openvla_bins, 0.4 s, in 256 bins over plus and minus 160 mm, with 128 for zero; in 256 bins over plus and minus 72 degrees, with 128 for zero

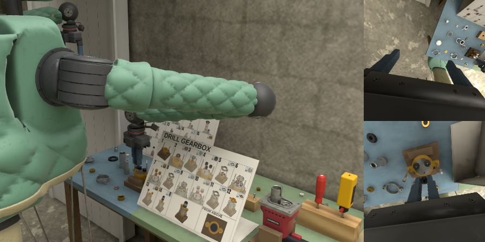R -182 165 1526, -1 95 32, 74 22 -63, 15. L -520 -301 1771, -1 95 32, 81 19 -56, 110. Base. Camera 762, 1 -95 -32

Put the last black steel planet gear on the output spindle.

128 146 134 128 128 128 0 128 128 128 128 128 128 255 128 128 128
